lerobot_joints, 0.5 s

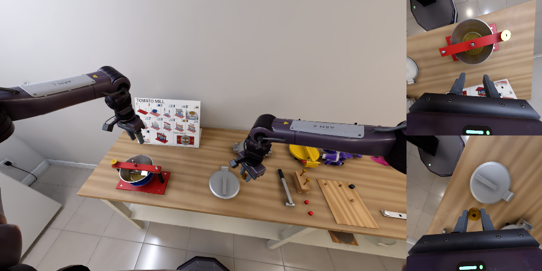R joints 96 35 -114 98 -69 2 -150, 478 -165 154, 0 2 -100, 85 53 1, 28. L joints 110 43 -122 73 -77 19 96, 572 333 257, 0 1 -100, 38 93 1, 42. Torso joints 882. Base. Head 4 45. Camera 138 -8 735, 71 6 -71, 7 -100 -1
{"right_j1.pos": 96.1, "right_j2.pos": 35.1, "right_j3.pos": -113.9, "right_j4.pos": 98.1, "right_j5.pos": -68.6, "right_j6.pos": 2.0, "right_j7.pos": -149.9, "right_grip.pos": 26, "left_j1.pos": 109.8, "left_j2.pos": 43.1, "left_j3.pos": -121.8, "left_j4.pos": 73.2, "left_j5.pos": -76.6, "left_j6.pos": 18.7, "left_j7.pos": 96.3, "left_grip.pos": 38, "t1.pos": 881.5, "forward.pos": 0.0, "left.pos": 0.0, "turn_left.pos": 0.0, "pan.pos": 4.2, "tilt.pos": 44.7}

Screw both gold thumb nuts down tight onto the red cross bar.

{"right_j1.pos": 96.2, "right_j2.pos": 35.8, "right_j3.pos": -114.0, "right_j4.pos": 98.6, "right_j5.pos": -68.5, "right_j6.pos": 1.9, "right_j7.pos": -150.2, "right_grip.pos": 0, "left_j1.pos": 110.1, "left_j2.pos": 43.2, "left_j3.pos": -121.5, "left_j4.pos": 74.0, "left_j5.pos": -76.8, "left_j6.pos": 18.4, "left_j7.pos": 97.0, "left_grip.pos": 38, "t1.pos": 881.5, "forward.pos": 1.0, "left.pos": 105.3, "turn_left.pos": 7.9, "pan.pos": 4.2, "tilt.pos": 44.7}
